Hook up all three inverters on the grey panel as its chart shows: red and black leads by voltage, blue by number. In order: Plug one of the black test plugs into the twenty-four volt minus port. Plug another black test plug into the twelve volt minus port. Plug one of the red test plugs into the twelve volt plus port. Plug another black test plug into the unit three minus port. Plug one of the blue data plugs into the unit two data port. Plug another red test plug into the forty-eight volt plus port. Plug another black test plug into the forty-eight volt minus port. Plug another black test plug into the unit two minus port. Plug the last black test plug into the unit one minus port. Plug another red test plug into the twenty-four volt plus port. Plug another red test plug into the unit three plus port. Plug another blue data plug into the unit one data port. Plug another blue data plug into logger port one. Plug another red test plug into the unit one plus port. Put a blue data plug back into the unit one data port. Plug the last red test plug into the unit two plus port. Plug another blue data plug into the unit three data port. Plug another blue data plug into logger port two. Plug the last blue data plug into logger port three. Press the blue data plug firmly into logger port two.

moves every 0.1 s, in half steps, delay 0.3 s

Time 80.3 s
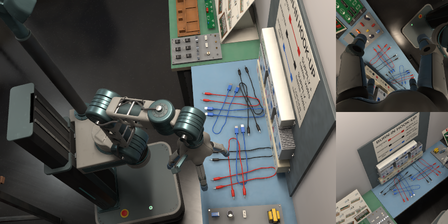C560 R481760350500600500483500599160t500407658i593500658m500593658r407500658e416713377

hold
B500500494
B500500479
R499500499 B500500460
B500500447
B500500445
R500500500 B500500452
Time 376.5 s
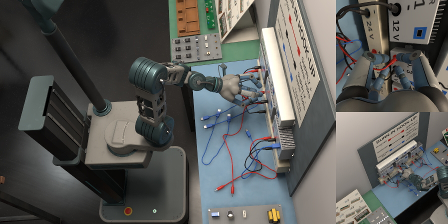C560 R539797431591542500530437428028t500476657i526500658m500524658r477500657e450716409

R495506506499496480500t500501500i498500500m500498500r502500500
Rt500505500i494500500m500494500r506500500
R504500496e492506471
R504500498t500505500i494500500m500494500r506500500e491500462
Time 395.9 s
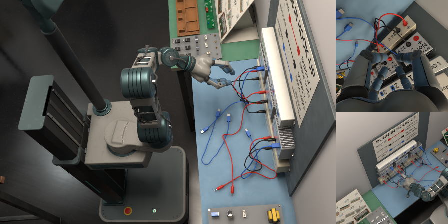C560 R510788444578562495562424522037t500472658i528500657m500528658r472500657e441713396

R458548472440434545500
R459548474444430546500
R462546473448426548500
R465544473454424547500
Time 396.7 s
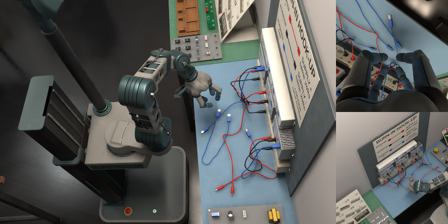C560 R493808434538592487517507598037t500472658i528500657m500528658r472500657e440713389

R479536473483416552500
R479536473490414553500
R482534473497414554500
R485532472501418552500
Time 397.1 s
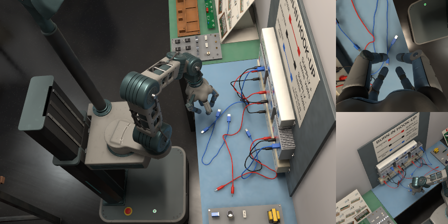C560 R487816428511598483453521586037t500472658i528500657m500528658r472500657e442713391

R488530478505428548500
R491526481507440539500
R494520486508456529500
R497512492507472520500
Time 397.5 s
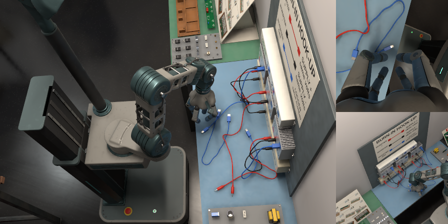C560 R482823422482596479408491537037t500472658i528500657m500528658r472500657e452716397

R498506496503486508500
hold
R500500500500500500500
hold
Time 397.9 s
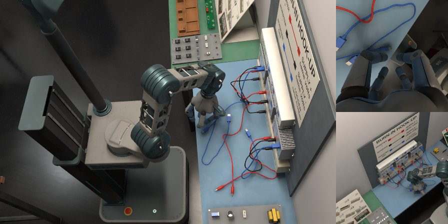C560 R481826420472594478404475514037t500472658i528500657m500528658r472500657e457718399

hold
hold
R508514488500504500500
R517532478500506500500
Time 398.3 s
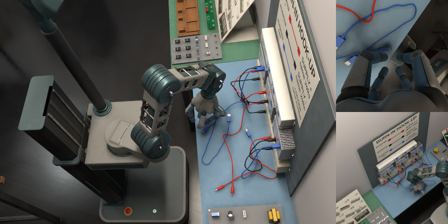C560 R481826420472593478404475514037t500472658i528500657m500528658r472500657e458718399

R521546474500506500500
R519548476500506500500
R511542485
R505532494
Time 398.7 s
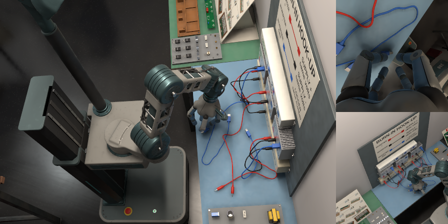C560 R484832417471593479405475517037t500472658i528500657m500528658r472500657e462720400

R501516499
Rt500502501i496500500m500497500r502500501
Rt500508497i485500494m500484493r513500495
R497510500t500517491i470500484m500469483r527500485
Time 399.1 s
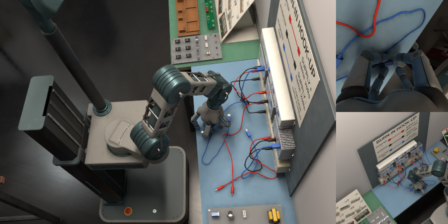C560 R485838415471593479405475519034t500474657i528500657m500528658r474500656e465723401

Rt500522488i466500479m500464478r533500480
Rt500512494i483500491m500483491r521500488
Ri491500496m500491496r520500489
Rt500520489i479500486m500479486r531500478
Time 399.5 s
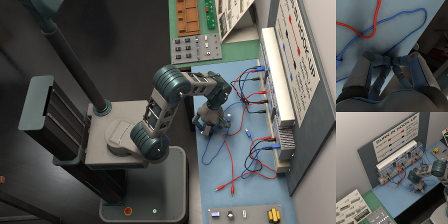C560 R485839415471593479405475518009t500482653i511500650m500510650r483500653e465723401

R500506500t500523486i475499482m499475482r535499474
Ri475499482m499475481r535499473
R500508500i475499482m499475481r535499473
Ri475499482m499475481r535499473
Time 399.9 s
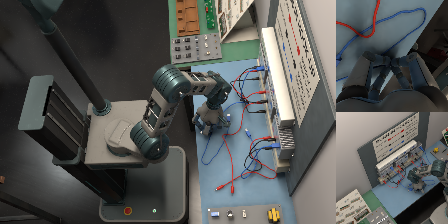C560 R485838415471593479405475519008t500483653i511500651m500510651r483500654e466723401

Ri475499482m499475481r535499473
R500504500i475498482m499475481r535498473
R500502500i475498483m498475482r535498473
R499496501i475498482m498475481r535498472
R499490501i475498482m498475481r535498472
R500478500i475498482m498475481r535498472
R500466500t499521487i478497485m498478484r533497475
R500464500t499516491i485497491m497485490r527497482
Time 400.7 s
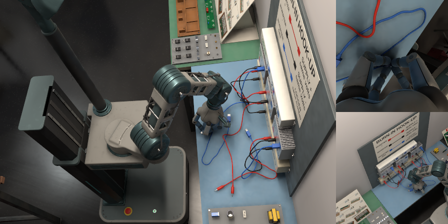C560 R485838415471593479405475518008t500483653i511500651m500510651r484500653e465723401

R500470500t499515492i488497493m497487492r525497484
R500482500i488497492m497487491r525497483
Ri488496493m497487492r526497483
Rt499516491i488496493m497487492r526496483
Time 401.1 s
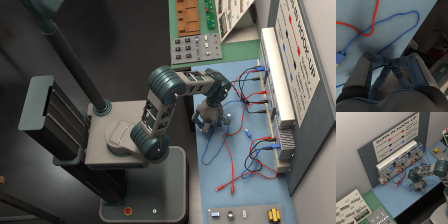C560 R485831415471594479405475518009t500482654i511500651m500510651r483500654e461720398

Rt499516491i488496493m497487492r526496482
Rt499516491i488496493m496487492r526496482
R501496501500506497500t499516491i488496493m496487492r527496482
R502490504501520490500t499517491i488496493m496488492r527496482
R505478507502540480500t499517490i488496493m496488492r527496481
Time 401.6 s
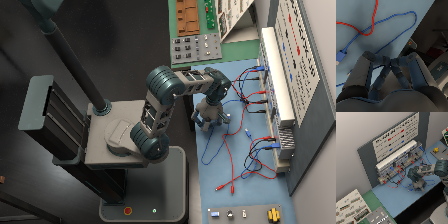C560 R485830415471593479405475518009t500482654i511500652m500510651r483500654e461720398

R508466512503564470500t499517490i489495493m496488492r527496481
R511458518508582467500t499518489i487495492m496486491r529496479
R512454519514590467500t499521487i483495489m496482488r533496475
R515452519518596471500t499524485i479495486m496479485r536496471
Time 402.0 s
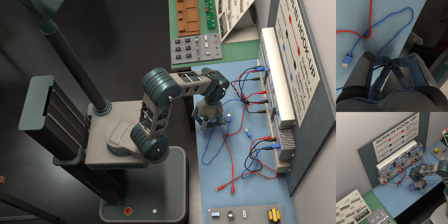C560 R486826416479597487411487544009t500482654i511500652m500510651r483500654e455717393

R519450520523598475500t499525484i477495484m496477483r538496469
R522450520527598479500t499525483i478495484m496477483r537496468
R524448519533596484500t499524484i478495484m496477483r537496468e442498450
R525446517539596490500t499523485i478495485m496477484r536496470
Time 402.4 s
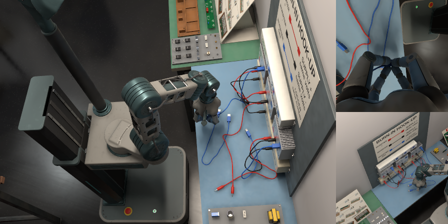C560 R490816421500600507457494590008t500483653i511500652m500510651r484500653e440713382

R528444514544594494500t499523485i478495484m496478483r535496471
R529446513550592499500t499523485i478495484m495478483r535496471
R530444511554588503500t499523485i479495485m495478484r536495470
R533442508558584507500t499523485i479495485m495478484r536495470
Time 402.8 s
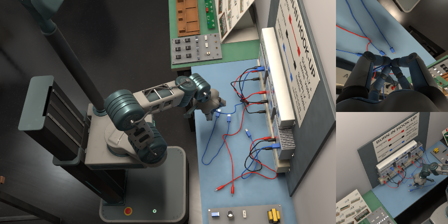C560 R496805425520594526522470593008t500483653i511500652m500510651r484500653e428713373

R539440508563582511500t499523485i479494485m495478484r536495470
R544442508566578517500t499523485i479494485m495478484r536495470
R550442505569574519500t499523485i479494485m495479484r536495470
R551442506575568522500t499523485i479494485m495479484r536495470
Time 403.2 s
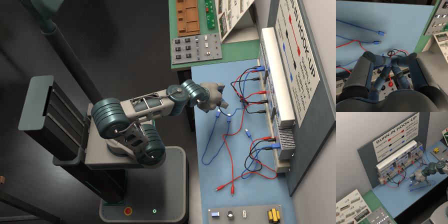C560 R503792428539581544569443544008t500483653i511500652m500510651r484500653e419714369

R551444503578564525500t499523485i479494486m495479485r536495470
R550446502581558527500t499523485i480494486m495479485r536495470
R550450502584552530500t499523485i480494486m495479485r536495470
R548452503586546533500t499523485i480494486m494479485r536495470
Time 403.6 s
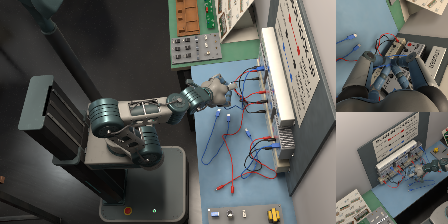C560 R514780430554561558583451475008t500483653i511500652m500510651r484500653e417714370

R548454506589540536500t499523485i480493486m494479485r536495470
R548460506591534537500t499524484i480493486m494480485r536494469
R548466506589528536500t499524484i480493486m494480485r536494469
R550480508582520534500t499523484i481493486m494480485r536494470
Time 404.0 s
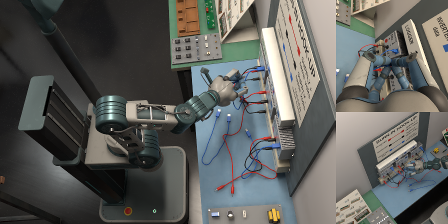C560 R525768431564536568572501431008t500483653i511500652m500510651r484500653e424713372

R550494508572512531500t499523485i481493487m494480486r536494471
R544506505558508523500t499523485i481493487m494480486r536494471
R531510501539504514500t499523486i481493487m494480486r536494471
R518508501523502507500t499523485i481493487m494480486r536494470
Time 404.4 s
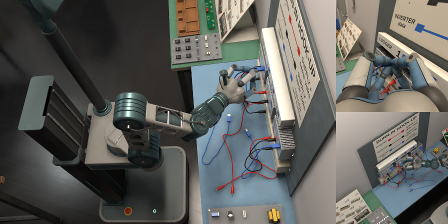C560 R535763432569512572554558439008t500483653i511500652m500510651r484500653e441713372

Rt499521487i484492490m493483489r533493474
Rt499516491i492492495m493491494r527493480
Rt499516492i494491497m493493496r526492482
Rt499519489i494491497m492493496r530493478
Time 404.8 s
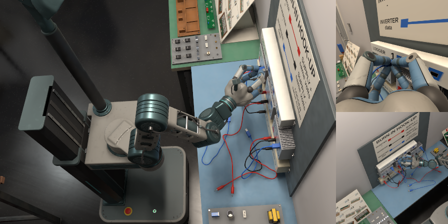C560 R540764432570503571548573451008t500483653i511500652m500510651r484500653e452716372

Rt499518490i483500488m500483488r529492480
Rt499518489r529492480
Rt499518489r529492480
Rt498517490i486502491m502487491r527490481
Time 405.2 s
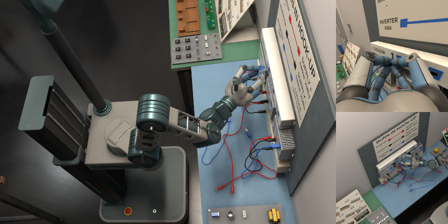C560 R540764432570502571548572450008t500482654i511500652m500510651r484500653e452716372

R501500501500498500500t498517491i486502491m502487491r527490481
R506500497504488501500t498517491i486502491m502487491r527490481
R510500492508476500500t498517490i487503491m500483488r527490480
R512502490508474500500t498518489i484502489m502485490r529490479
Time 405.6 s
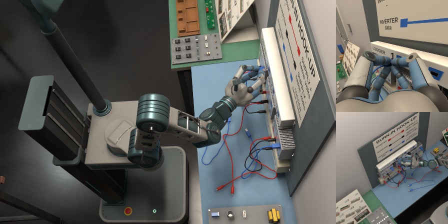C560 R540764432570502572548572451008t500482654i511500652m500510651r484500653e453716371

R514502491504478498500t498521487i480502485m502481486r532490475
R511500497501486499500t498520488i481502486m502482487r531490477
R510500498t498516491i486502490m502486491r526490481
R507500498503498500500t498516491i485502490m502486491r526490481
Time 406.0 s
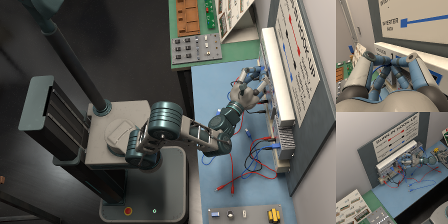C560 R542764431557499582555574462008t500482654i511500652m500510651r484500653e463722366

R504502498506500500500t498516491i485502490m502486491r526490482e507512493
R505504494513502501500t498516491i485502490m502486491r526490482e512520487
R504504493516502501500t498516491i485502490m502486490r526489482e518524486
R504502496501504501500t498519489i481502487m502482487r530490478e496504496
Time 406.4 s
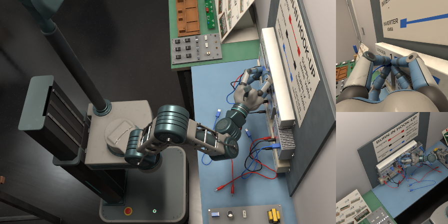C560 R543764431555497584557575465008t500482654i511500652m500510651r484500653e466724364

R504500496486508501500t498522486i478503484m500476481r534491474
R501496496476510500500t498524484i474502479m502476481r536491470
R503496494479512500500t498524485i474502479m502475481r536491471
R504498496494516500500t498523486i474502479m502475481r536491471
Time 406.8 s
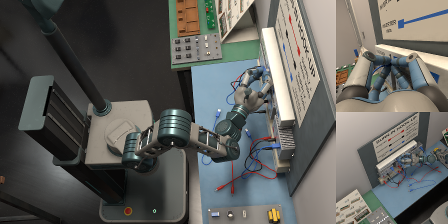C560 R544764431556495583556576467008t500482654i511500652m500510651r484500653e467726363

R504502496510520501500t498521487i474502479m502475481r534491473
R505502494511522502500t498521487i474502479m502475480r535491473
R507502493504520501500t498522486i474502478m502475480r535491471
R505500491500514500500t498523486i474502478m502475480r535491471
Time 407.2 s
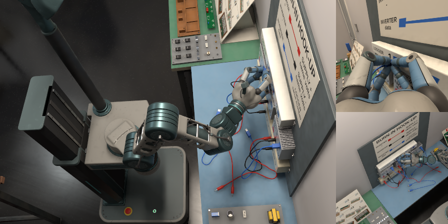C560 R544764431564500577552574457008t500483653i511500651m500509651r484500653e459720367

Rt498522487i474502479m502475480r535491472
Rt498521487i473502478m502475480r534490474
Rt498521487i473502478m502475479r534490474
Rt498522487i473502478m502475479r534491473
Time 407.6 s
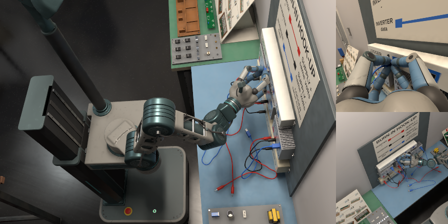C560 R544764431570499572548575454007t500482653i511500651m500509651r484500653e456719369

R506502487t498522486i473502478m502475479r535491473
R508502485t498522487i473502478m502475479r534491473
R508500483497504500500t498522487i473502478m502475479r534490474
R508500480t498521487i473502478m502475479r534490474
R508502480500506500500t498523486i474502478m500473478r533491475
R504502493500506500500i473500478r534500474
Rt500519489i479500484m500480485r528500481
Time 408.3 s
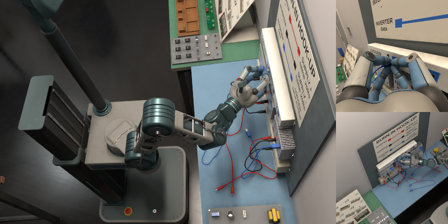C560 R544764430570500571547574453006t500482654i509500651m500507650r485500653e456719368

Rt500518490i480500486m500481487r527500482
Rt500521488i476500482m500478483r531500478
Rt500524485i473500478m500474479r534500474
hold
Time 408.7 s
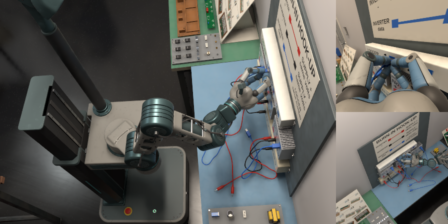C560 R544764429572500570547574452006t500482654i510500651m500507650r484500653e455718369

R503500497499504501500r534500474
R504502498499524501500
R504502501497544503500
R504502501497544503500e421470563
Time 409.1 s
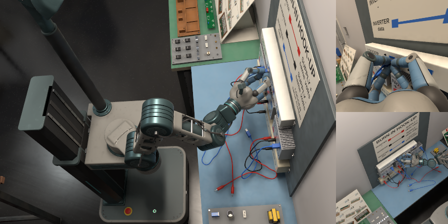C560 R544764429572500569546574452006t500482654i510500651m500507650r485500653e455718369

R503506500497534503500e435484544
R505508494497526503500e454494523
R507508495497524503500e474498514
R508504494497524503500e494500516
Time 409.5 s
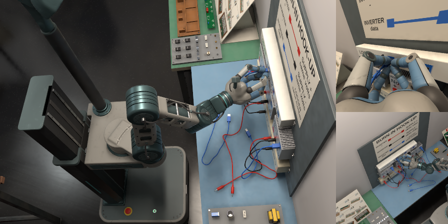C560 R544764429587502549532575442006t500482654i510500651m500507650r485500653e442713379

R508502497497524503500e511502526
R510498495497522500500e519502533
R515498495e517504523
R518498495500508500500
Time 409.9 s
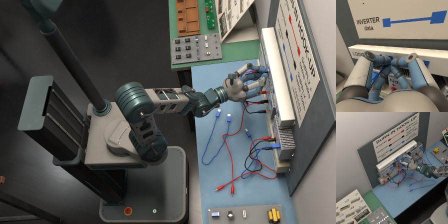C560 R544765429593503537523574437006t500482654i510500651m500507650r485500653e440713381

R522500493
hold
R515500495
hold
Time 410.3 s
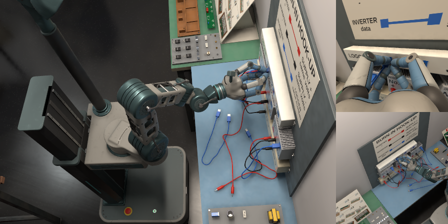C560 R545764429595502532520574436006t500482654i510500651m500507650r485500653e441713384

hold
R511500494t500522487i475500481m500477482r531500477
R505500494t500511495i490500493m500492494r516500490
R503500494t500495502i511500504m500513505r495500502
R501500496t500488503i520500506m500523507r485500504
R500500494t500487503i519500506m500521507r484500505e501504496
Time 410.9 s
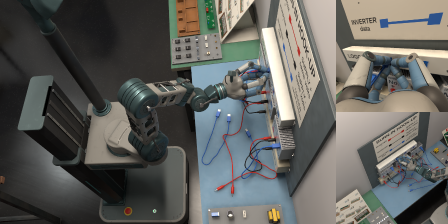C560 R545764429595502532520574436006t500482654i510500651m500507650r485500653e441713384

R496500496t500491502i513500504m500513504r485500504e500504492
R487500488t500498501i512500504m500510503r490500502e491502486
R478500485i506500503m500504502r498500500e482500481
R468498490499500501500t500504498i496500499m500495498r509500497e476498478
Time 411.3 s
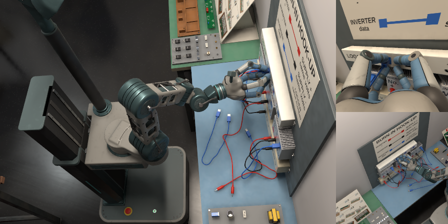C560 R544764428595502531519574436034t500470657i522500655m500523655r472500657e441714383

R462496495499500504500t500509497i486500495m500486495r518500494e468500473
R445496498498502509500t500502500i498500500m500499500r504500500e450500463
R423496495496502513500t500504499i494500498m500495498r505500498e433498452
R407502483497502521500t500498502i505500503m500505503r495500503e416496434
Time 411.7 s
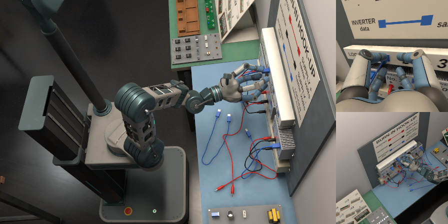C560 R540764426595503531518574435039t500470657i529500657m500529657r468500658e438713380

R405514468494504530500t500503499i495500499m500495499r505500499e406494422
R414530443491508540500t500497501i503500502m500504502r496500502e400498417
R426546424490510550500t500504499i494500498m500494498r506500498e409500419
R438560408487512556500t500499502i504500502m500504502r496500502
